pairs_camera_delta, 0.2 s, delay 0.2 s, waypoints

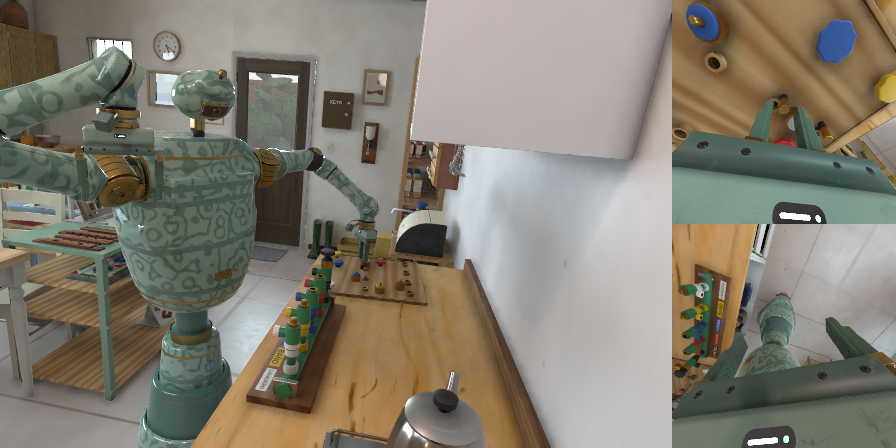R -395 -57 770, -8 96 26, -90 4 -43, 110. L 111 134 1689, -8 96 26, -35 -27 90, 30. Base. Camera 619, 8 -96 -26

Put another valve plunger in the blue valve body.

R: position x=+0 y=+0 z=+0 | L: position x=+0 y=+8 z=+2 rotation rx=+0.0 ry=+0.0 rz=-0.1 | base forward=+0 left=+0 turn_left=+0.0
